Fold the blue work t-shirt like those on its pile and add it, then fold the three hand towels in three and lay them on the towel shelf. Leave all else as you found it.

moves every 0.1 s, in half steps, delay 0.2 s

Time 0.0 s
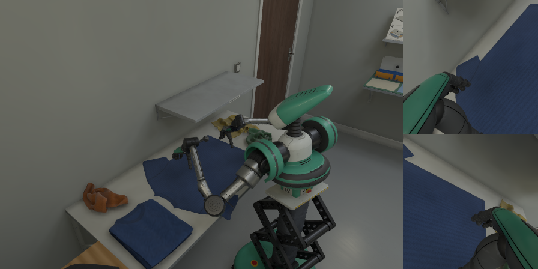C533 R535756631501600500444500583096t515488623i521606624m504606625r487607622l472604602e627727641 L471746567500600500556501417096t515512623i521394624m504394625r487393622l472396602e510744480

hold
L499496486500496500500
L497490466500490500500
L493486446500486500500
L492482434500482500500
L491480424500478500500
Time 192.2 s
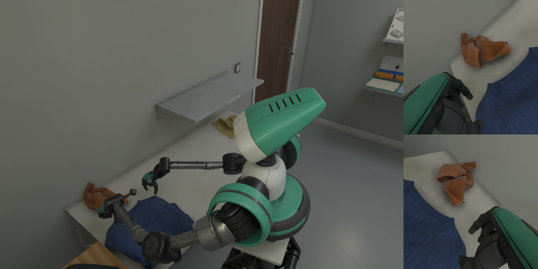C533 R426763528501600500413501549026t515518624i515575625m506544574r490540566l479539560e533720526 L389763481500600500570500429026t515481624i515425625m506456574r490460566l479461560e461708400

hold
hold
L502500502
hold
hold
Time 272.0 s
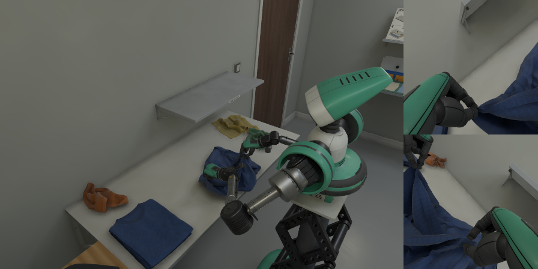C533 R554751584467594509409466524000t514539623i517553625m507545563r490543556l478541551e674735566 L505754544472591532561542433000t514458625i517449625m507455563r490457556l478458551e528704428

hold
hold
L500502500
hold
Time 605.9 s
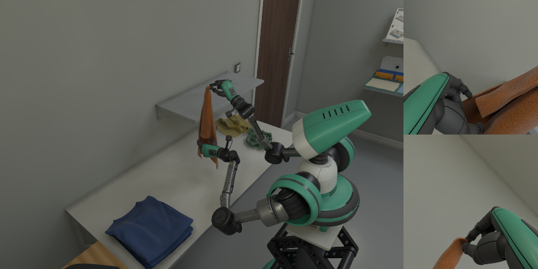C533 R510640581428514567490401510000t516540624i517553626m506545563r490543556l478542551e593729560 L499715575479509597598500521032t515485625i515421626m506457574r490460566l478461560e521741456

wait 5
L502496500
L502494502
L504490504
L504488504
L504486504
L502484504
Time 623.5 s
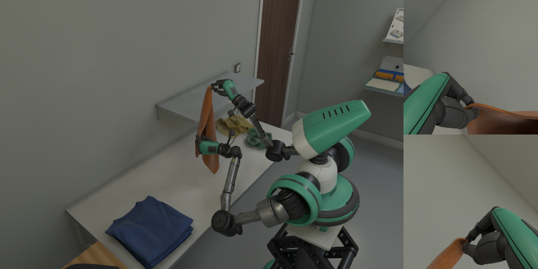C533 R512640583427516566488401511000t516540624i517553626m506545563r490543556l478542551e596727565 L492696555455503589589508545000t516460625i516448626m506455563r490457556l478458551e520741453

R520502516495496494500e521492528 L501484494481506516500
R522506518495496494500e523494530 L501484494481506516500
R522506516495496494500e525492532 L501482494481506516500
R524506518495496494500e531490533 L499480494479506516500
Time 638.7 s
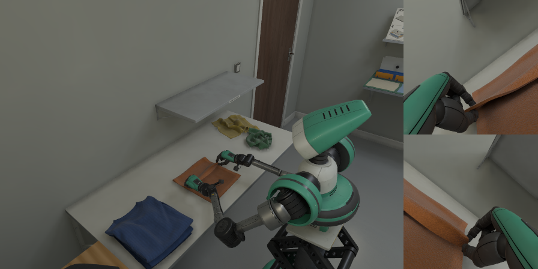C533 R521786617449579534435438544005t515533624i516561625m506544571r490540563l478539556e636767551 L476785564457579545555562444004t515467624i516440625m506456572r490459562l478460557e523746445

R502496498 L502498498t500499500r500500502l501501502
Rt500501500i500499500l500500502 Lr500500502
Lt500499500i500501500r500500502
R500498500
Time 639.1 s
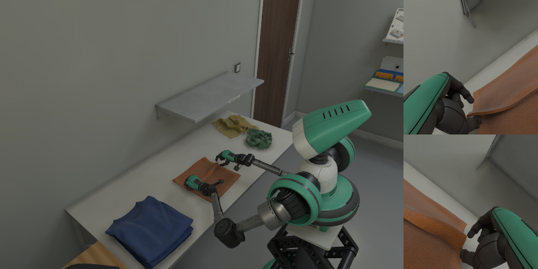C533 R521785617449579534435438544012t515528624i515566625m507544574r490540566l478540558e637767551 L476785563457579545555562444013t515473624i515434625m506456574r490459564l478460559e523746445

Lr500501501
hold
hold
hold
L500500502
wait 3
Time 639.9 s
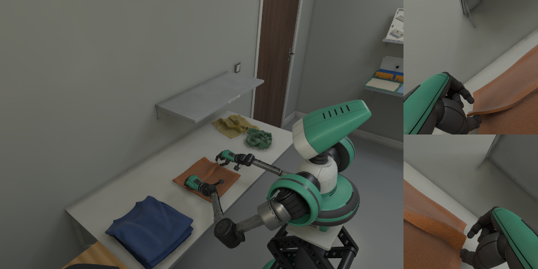C533 R521785617448579534435438544011t515528624i515565625m507544574r490540566l478539559e637767551 L476785564457579545555562444011t515472624i515434625m506456574r490460566l479461559e523746445

hold
R511498493500500498500e514502505 L509498491498500498500
R521496486498500496500e529502509 L519496482
R530494479498500496500e537506505 L528492473496500498500
R534490475497500494500 L532488471496500496500
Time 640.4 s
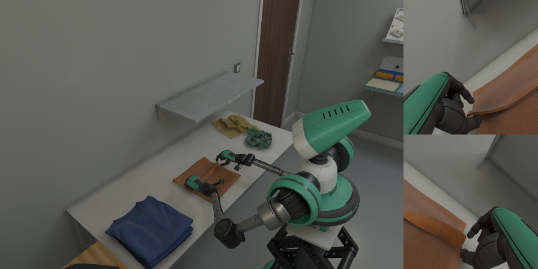C533 R522785616449579534434439544011t515528624i515565625m507544574r490540566l478539559e638767551 L477785563458579544555561443011t515472624i515434625m506456574r490460566l479461559e523746444

R536484471493500491500 L536484471491500491500
R537478469491498487500 L537480469487502487500
R539474466488498483500 L539474466485504485500
R541470464488496481500 L543470466485504485500e479464472
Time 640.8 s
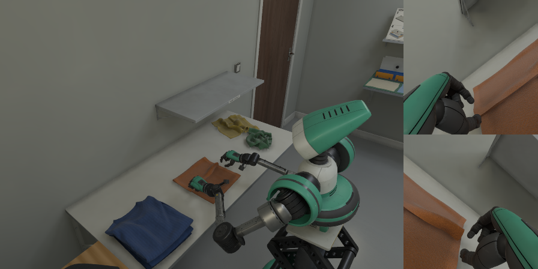C533 R530782610453583531431444546011t515528624i515565625m507544574r490540566l478539559e645769551 L484782556462583540558556440011t515472624i515434625m506456574r490460566l479461559e521744438

R543468462486496479500 L545470464482504483500
R545470462486496479500 L547470462482502483500
R547474460488498483500 L549474462483502485500
R548478458491498485500 L551476461487502489500
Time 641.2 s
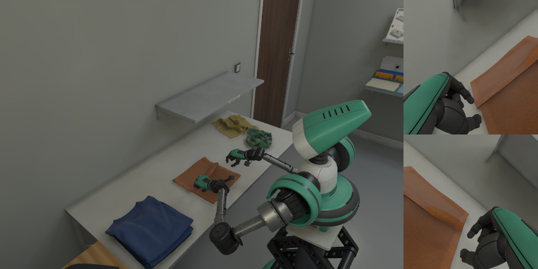C533 R539777602464591522423458548011t515528624i515565625m507544574r490540566l478539559e651768553 L494777549472591531561542433011t515472624i515434625m506456574r490460566l479461559e518738432

R550480457491498487500 L551480459489504489500
R550482457491498487500 L551482459489502489500
R548484458493498487500 L551484461489502491500e496482480
R546486458493498489500 L549486464489502491500e496482482
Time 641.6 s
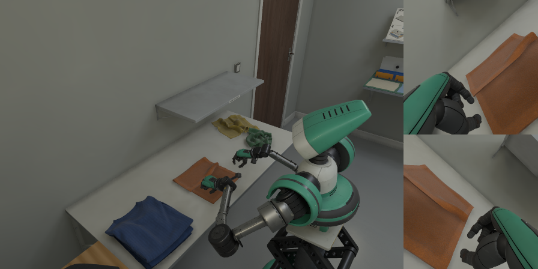C533 R549773593474595516419469549011t515528624i515565625m507544574r490540566l478539559e657768553 L505773540480595523563531429011t515472624i515434625m506456574r490460566l479461559e516734427

R543488462493498489500 L545488464489502491500e497486484
R541490464493498489500 L543490466489502493500e499490486
R537492467493498491500 L542492470491502493500
R534492471495500492500 L536494473493502493500
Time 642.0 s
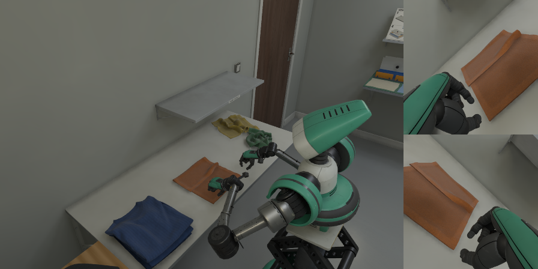C533 R559770585481598511416478549011t515528624i515565625m507544574r490540566l478539559e663767552 L515770532486598516564521426011t515472624i515434625m506456574r490460566l479461559e516731422

R528496473495500492500 L530496475493500495500
R522498478495498492500 L524496482494500497500
R513498487 L515498491
hold
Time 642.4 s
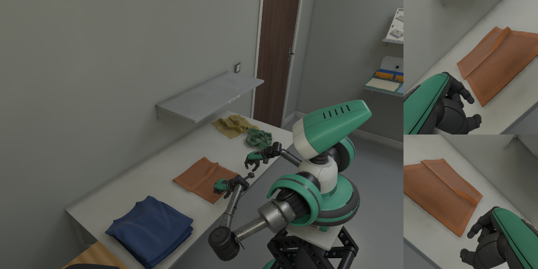C533 R566769578487599508414485549011t515528624i515565625m507544574r490540566l478539559e666767551 L522769526490599512564515425011t515472624i515434625m506456574r490460566l479461559e516729420

R500500500 L500500500500500498500
L500500500
hold
hold
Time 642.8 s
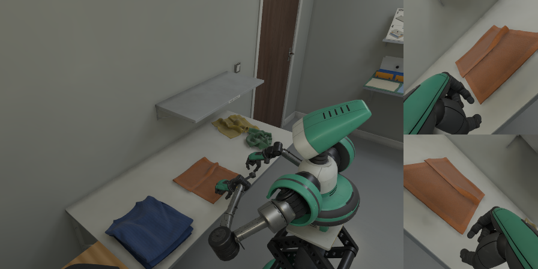C533 R567769577488599507414486549011t515528624i515565625m507544574r490540566l478539559e667767551 L524769525491599511564514424011t515472624i515434625m506456574r490460566l479461559e516729420

B506498500
B515495500
B525491500
B531489500
B535488501
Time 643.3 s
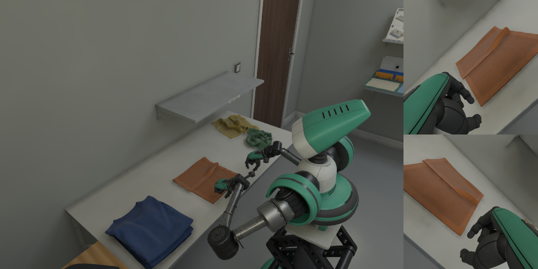C533 R566768580488599507414486549011t515528624i515565625m507544574r490540566l478539559e666767553 L522769528491599511564514424011t515472624i515434625m506456574r490460566l479461559e515729422

B534488501
B529490500
B520493500
B509497500
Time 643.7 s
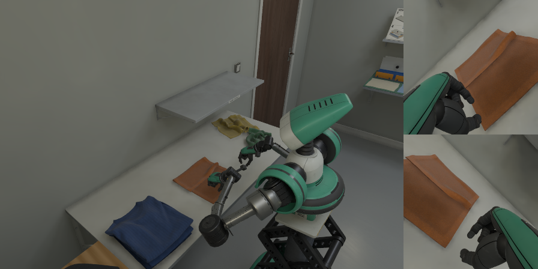C533 R557769594488599506414487549011t515528624i515565625m507544574r490540566l478539559e658767566 L514769542491599510564513425011t515472624i515434625m506456574r490460566l479461559e507729434

hold
hold
R492498505500496504500t500495500i500505500 B500500500
R480502520501490506500t500489500i500511500
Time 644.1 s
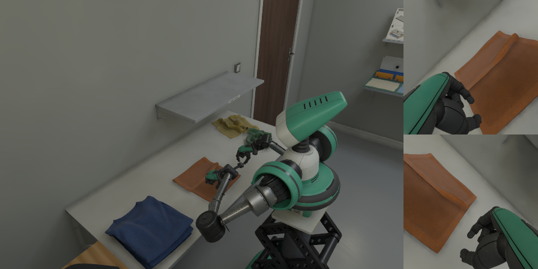C533 R555769597488599506414487549011t515528624i515565625m507544574r490540566l478539559e655767571 L512769545491599510564514424011t515472624i515434625m506456574r490460566l479461559e504729439

R470504529503486508500t500487500i500513500
R468502529503482512500
R468502529503480514500
R467504531503478514500
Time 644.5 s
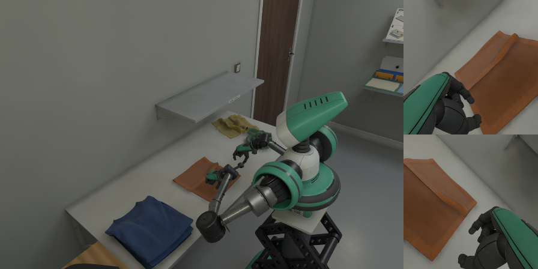C533 R551770601483598506411482542028t515517625i515577625m506544574r490540566l478539559e655766572 L512769545491599510564514424011t515472624i515434625m506456574r490460566l479461559e505729439

R463506533503476516500
R459510536504474518500
R461512536504474518500
R463512533504472518500
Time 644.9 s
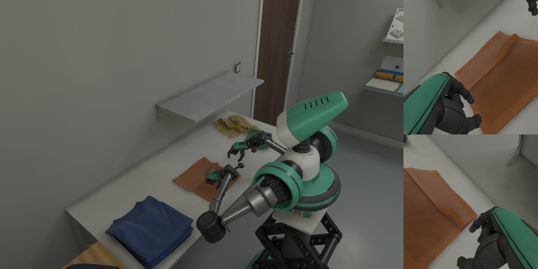C533 R543770607472596505408472526032t515515625i515579625m506544574r490540566l478539559e654764577 L512769545491599511564514425011t515472624i515434625m506456574r490460566l479461559e505729439

R465512533506472520500
R467514531506472520500
R470516529504472518500
R472516525502472518500
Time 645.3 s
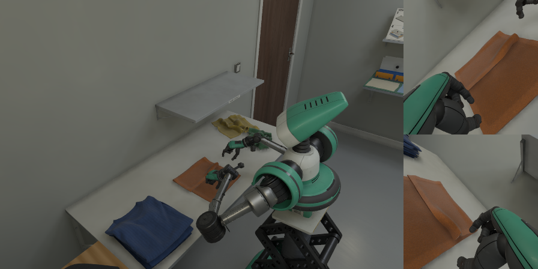C533 R535773614459591502409459507032t515515625i515579625m506544574r490540566l478539559e652762583 L512769545491599511564514425011t515472624i515434625m506456574r490460566l479461559e505729439

R472516521497472516500
R471518513497472514500
R471520509497472514500
R472522502497474514500
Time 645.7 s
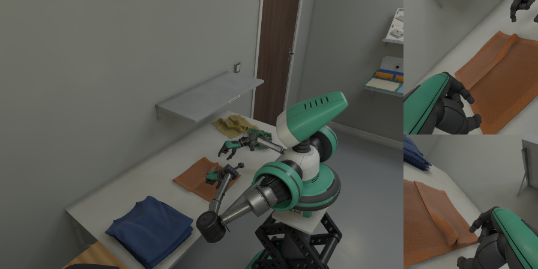C533 R528776619450586493415449489032t515515625i515579625m506544574r490540566l478539559e646759587 L512769545491599511564514425011t515472624i515434625m506456574r490460566l479461559e505729439

R476520500497478512500
R478518498499480510500
R482516500499484508500
R486512497499486506500
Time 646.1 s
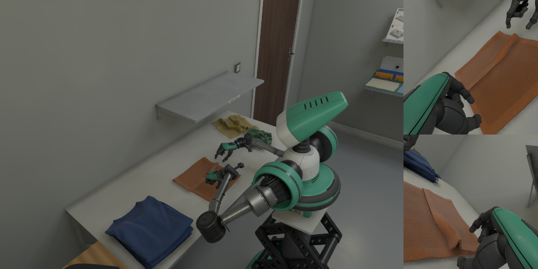C533 R522781620444580481424440475032t515515625i515579625m506544574r490540566l478539559e633759588 L512769545491599511564514425011t515472624i515434625m506456574r490460566l479461559e505729439

hold
R498502498
R500500500500500500500
hold
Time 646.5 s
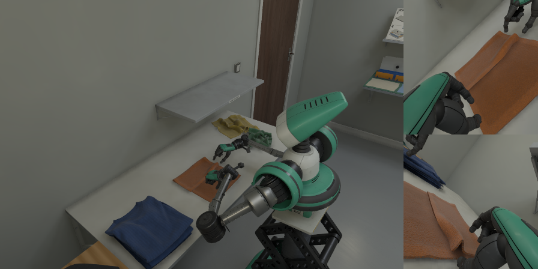C533 R520782619443579477427438470032t515515625i515579625m506544574r490540566l478539559e629758589 L512769545491599511564514424011t515472624i515434625m506456574r490460566l479461559e505729439

hold
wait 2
R496500500
R490502499
R484502497
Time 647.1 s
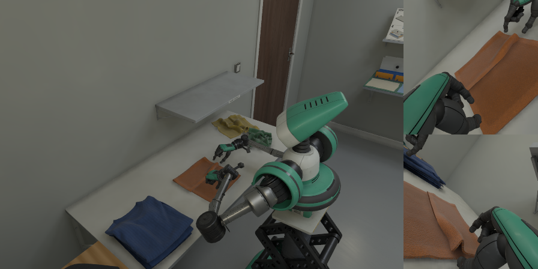C533 R519783619443579477427438470032t515515625i515579625m506544574r490540566l478539559e628758589 L512769545491599511564514425011t515472624i515434625m506456574r490460566l479461559e505729439

R480502498
R479502494
R481502490
R483500485
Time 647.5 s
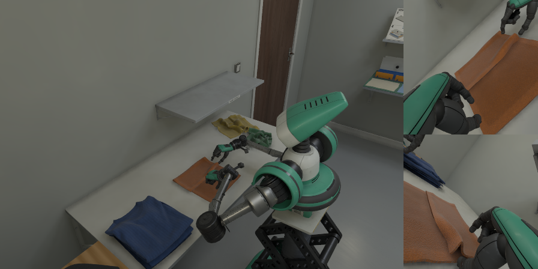C533 R516783619443579477427438470032t515515625i515579625m506544574r490540566l478539559e626757589 L512769545491599511564514425011t515472624i515434625m506456574r490460566l479461559e505729439

R482500483
R484500483
R485500485
R487498487
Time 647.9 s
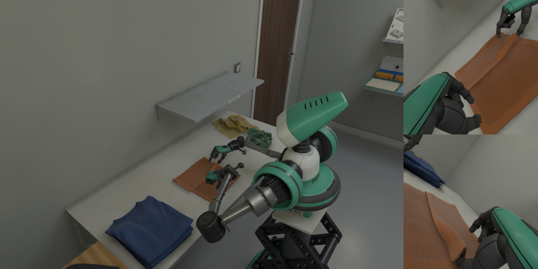C533 R512784616443579477427438470032t515515625i515579625m506544574r490540566l478539559e623757588 L512769545491599511564514425011t515472624i515434625m506456574r490460566l479461559e505729439

R491500489
R495500492
hold
hold
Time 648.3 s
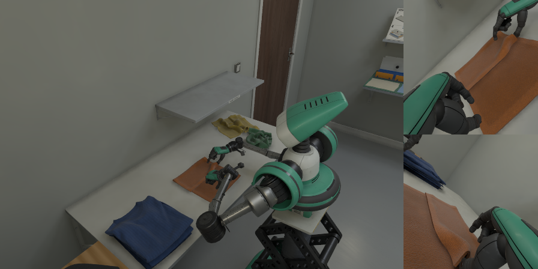C533 R510784613443579477427438470032t515515625i515579625m506544574r490540566l478539559e622757587 L512769545491599511564514425011t515472624i515434625m506456574r490460566l479461559e505729439

hold
R504498496
R509498491
R513500489
R515500487
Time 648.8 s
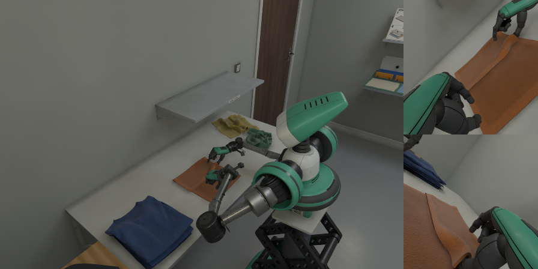C533 R510783613443579477427438470032t515515625i515579625m506544574r490540566l478539559e622758586 L512769545491599511564514424011t515472624i515434625m506456574r490460566l479461559e505729439

R517498484
R519498482
R521498484
R521498484
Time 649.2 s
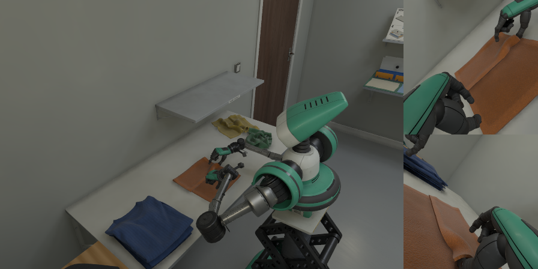C533 R513783610443579477427438470032t515515625i515579625m506544574r490540566l478539559e627760585 L512769545491599511564514424011t515472624i515434625m506456574r490460566l479461559e505729439

R521496484
R519496484
R519496486
R517494486
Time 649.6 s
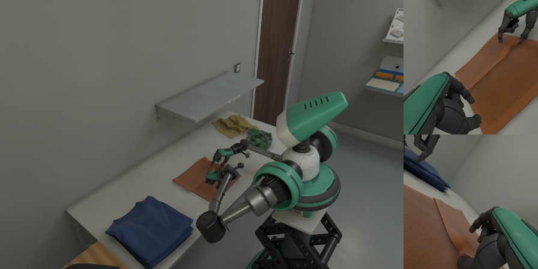C533 R517783607443579477427438471032t515515625i515579625m506544574r490540566l478539559e632762583 L512769545491599511564514424011t515472624i515434625m506456574r490460566l479461559e505729439

R515494489
R511496493
R506498497
R502498498
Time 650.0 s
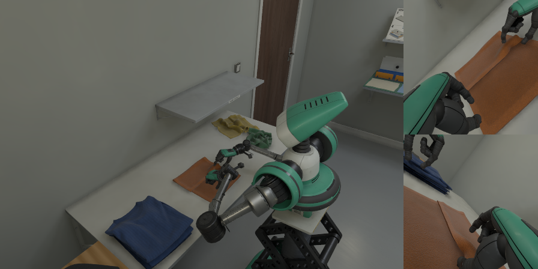C533 R521782604443578477427438470032t515515625i515579625m506544574r490540566l478539559e636763582 L512769545491599511564514425011t515472624i515434625m506456574r490460566l479461559e505729439

hold
hold
R504494498502504496500t500504500i500498500 L500500498t500503500i500497500
R510490495501510494500t500507500i500495500 L500500496t500504500i500496500
R513486491501514492500 L499500494t500504500
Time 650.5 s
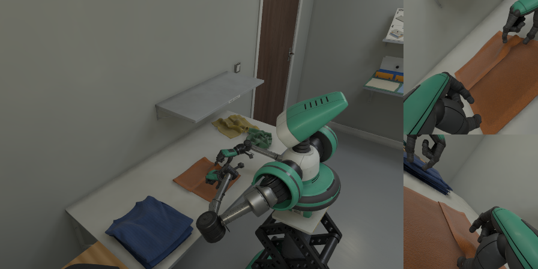C533 R521782603443578477427438471032t515515625i515579625m506544574r490540566l478539559e637763582 L512769545491599511564514425011t515472624i515434625m506456574r490460566l479461559e505729439

R515484489503516490500t500505500i500496500 L501500494498498500500
R517484488503518488500t500504500i500496500 L501502494498498498500
R519484486503520486500i500496500 L501502494
R521484484503522486500t500502499i500498500 L499504492
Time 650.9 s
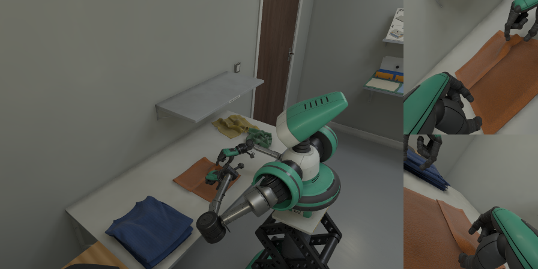C533 R524779602446582483421443476023t515521625i515574625m506544574r490540566l478539559e643763582 L512769544491599510565513425017t515476624i515431625m506456574r490460566l479461559e505729438

R523484484503524484500t501511497i501490498m500500498r500500498l501500499 L499506490500498500500
R525486484503526484500t500502500i500499500m499500500r499500500l501500500 L499508490
R525490484502526482500t501508499i501492499m500500499r500500499l501500499 L499508492498498498500
R526492482502526482500t499494501i499504501m500500501r500500501l500500501 L499508492498498498500
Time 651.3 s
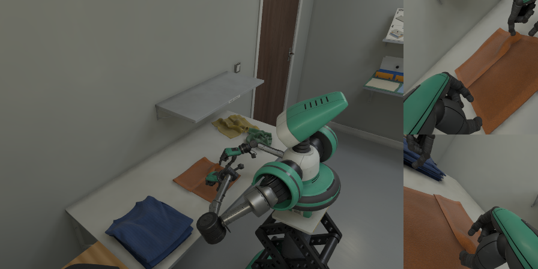C533 R529776599453588492413452488015t515526624i515569625m506543574r490540566l478539559e650763581 L512770542492599510565512425018t515476624i515431625m506456574r490460566l479461559e505729437

R526494482502528482500i499503501m500500501 L499508492
R527498484500528482500 L499510490498498500500
R527502484497528484500 L499512490498496498500
R527506484497528484500 L499516492
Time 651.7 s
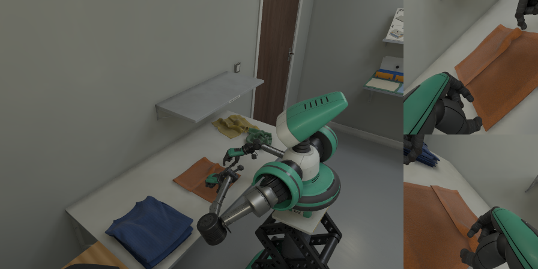C533 R534775596464593501407464505015t515526624i515568625m506543574r490540566l479539560e653764577 L512772540493599509566511426018t515476624i515431625m506456574r490460566l479461559e505729436

R529508483497528484500 L501518492498498498500
R527510486497526484500 L501520492
R527514486495526484500 L501522492
R525518486495524486500 L499522494498498498500
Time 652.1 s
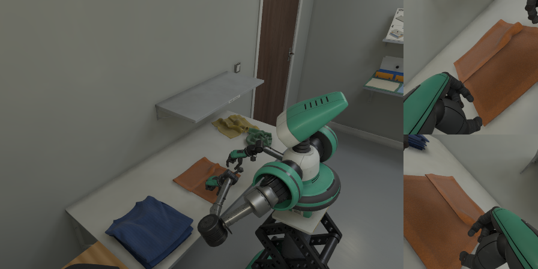C533 R541776592476597505407476527018t515524624i515570626m506543574r490540566l479539560e653768569 L512776538494600507568509427018t515476624i515431625m506456574r490460566l479461559e506729434

R523518488497522486500 L499520494
R521518488497520488500 L502520496
R517516490497518488500 L501518494500498500500
R515516491497514490500 L500516496
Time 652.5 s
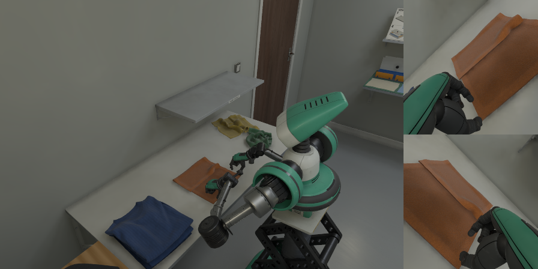C533 R546780590486599505410485542018t515524624i515570626m506543574r490540566l479539560e652769565 L512780537495600506569508428018t515476624i515431625m506456574r490460566l479461559e507730434

R513514493497512492500 L498512496
L500508498
hold
R500500500
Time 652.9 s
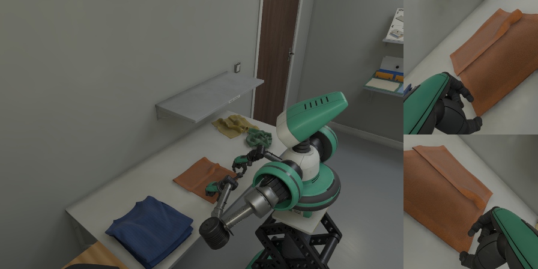C533 R550783588493600504415492552018t515524624i515570626m506543574r490540566l479539560e652770561 L512783536495600506569508428018t515476624i515431625m506456574r490460566l479461559e508731433

hold
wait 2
R500504500 L500504502
R500510502 L498510504
R500516504 L498516504498500498500
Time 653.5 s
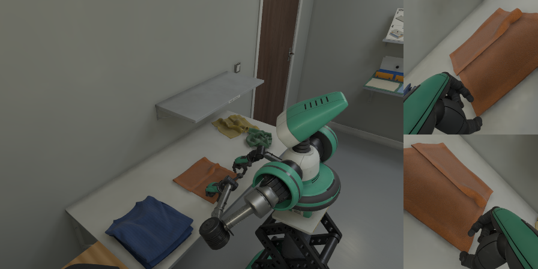C533 R550784588494600504415493552018t515524624i515570626m506543574r490540566l479539560e652770561 L512784536494600506569508428018t515476624i515431625m506456574r490460566l479461559e508731433

R500518504 L498518504
R502520504 L496518504
R502520504500500498500 L496518504
R500516504 L496516504
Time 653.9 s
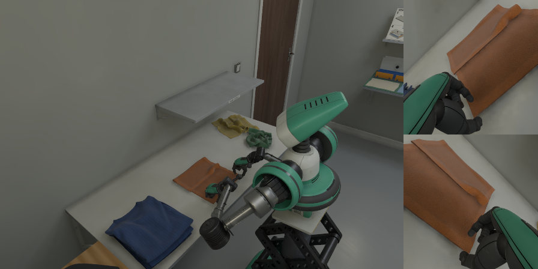C533 R550787588494600504415493552018t515524624i515570626m506543574r490540566l479539560e653770561 L511787537495600505569507428018t515476624i515431625m506456574r490460566l479461559e508732434

R500512504 L498512504
hold
L500502500
Rt500500501
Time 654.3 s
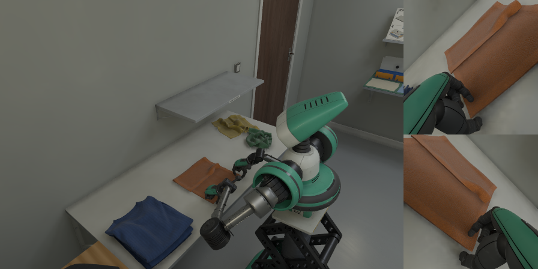C533 R550790589494600504415493552018t515524624i515570626m506543574r490540566l479539560e654770560 L511790538495600505569507428018t515476624i515431625m506456574r490460566l479461559e508734435

hold
Rt500502501i500496500 Lt500496500i500502500
R498506502t500505500i500494500 L498502502t500494500i500504500
R496506502t500506500i500494500 Li500504500
R496506504t500507500i500493500 L496502504t500495500i500505500
R496506504t500506500i501493500 L494502505t500496500i500505500
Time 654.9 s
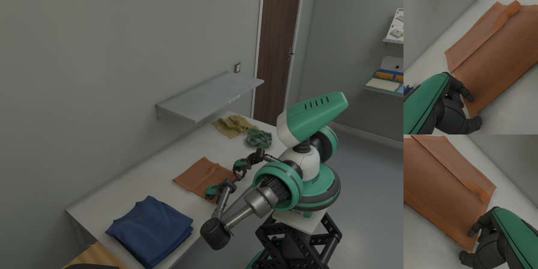C533 R550790589494600504415493552016t515525625i515567626m506543574r490540566l479539560e653770560 L511790538495600505569507428015t515474624i515432625m506456574r490460566l479461559e509734435

R496508504t500506500i501493500 Lt500496500i500505500
R496508502t500507499i501493499 L496504502t500496500i500505500
R496508502t500507499i501492499 L496504502t500496500i501506500
R496508502t500507499i501493499 L496504502t500495500i501506500
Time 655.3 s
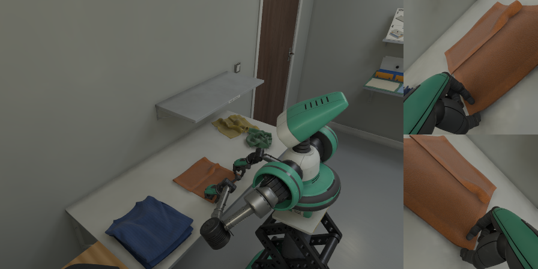C533 R549790590494600504415493552006t515531625i516560626m506543574r490540566l479539560e652770561 L510790539495600505569507428006t515468625i515437626m506456574r490460566l479461559e508734436

R496508502t500506500i501494500 L496504502t500494500i501507500
R496508502t500507499i500499499 L496506502t500494499i501508499
R496510502t500509498i501493498 L496506502t500494499i501508499
R496510502t502518494i503483494m500500497r500500498l500500498 L496506502t499495500i501508499
